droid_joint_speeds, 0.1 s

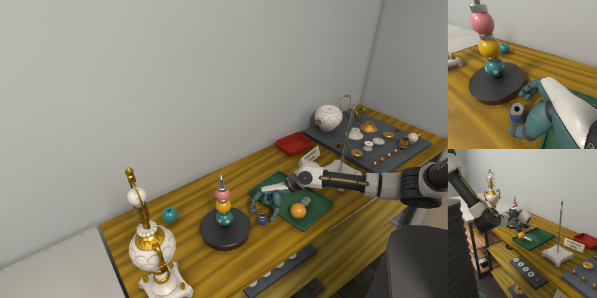R joints -1 32 84 60 -41 12, 466 -353 40, 17 56 -81, 96 -29 0, 60, tips 15 9 125, 24 84 126, 6 84 125, -10 41 60, -22 41 53. Torso joints 443. Base. Camera 302 373 855, 31 -75 -58, -94 -34 -6

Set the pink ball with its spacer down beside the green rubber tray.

[0.00, 0.26, 0.47, -0.17, -0.25, 0.59, 0.31, 0.000, 0.000, 0.000, 0.000, 0.000, 0.000, 0.000, 0.000, 0.000, 0.000, 0.000, 0.000, 0.004, -0.007, 0.020, 0.000, 0.000, 0.000, 0.00]
